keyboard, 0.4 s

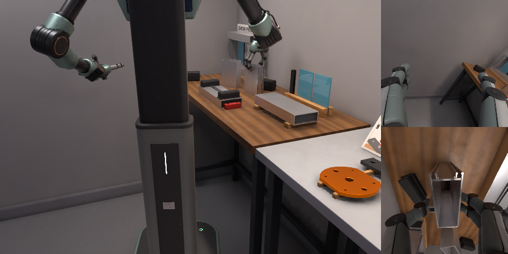R 333 358 1745, -8 98 16, -89 0 -46, 46, tips 0 -32 144, 12 32 146, -12 31 146. L -428 329 1638, 2 20 98, 94 -34 5, 126, tips 0 75 145, 12 -74 147, -12 -74 147. Base. Camera 1386, -1 37 93, 100 4 0

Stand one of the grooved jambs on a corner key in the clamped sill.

R> d2 r17 s3 e4 x15
